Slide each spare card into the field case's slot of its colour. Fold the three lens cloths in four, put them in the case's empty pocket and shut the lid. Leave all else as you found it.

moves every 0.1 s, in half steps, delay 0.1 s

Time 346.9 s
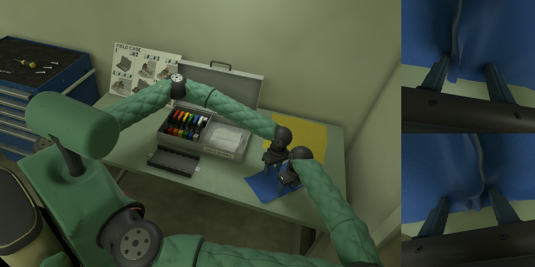C542 R604744428499600504591500541060e600663301 L593744451502600496409500458051e481668509

R496502499500500500490 L496502501500500500490
R496504499501500498490 L496504501500500500490
L497504501498500499490
R498502499500500500500 L498502499498500499490
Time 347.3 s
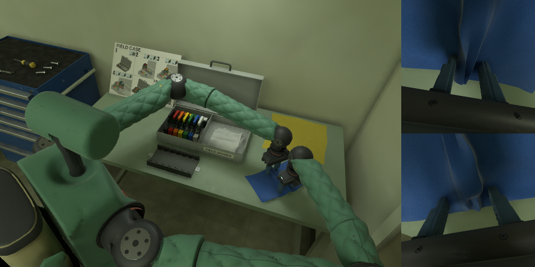C542 R604744428499600504591499541059e600663301 L593744451502600496409500458031e480668510

R498502499500500500490 L498502499500500500490
R498502499501500498490 L498504499500500500490
R496502499501500498490 L496504499500500500490
R498504499500500500490 L496502501500500500492
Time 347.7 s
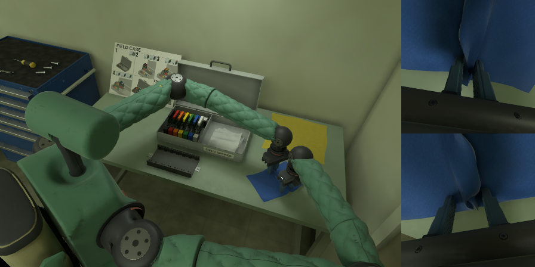C542 R604744428499600504591499541035e600663302 L593744451502600496409500458014e481668509

R498504499500500500490 L496502501500500500493
R498502499500500500490 L497504501500500500494
R496502499500500500490 L497504501500500500494
R498504499500500500490 L498502499500500500495
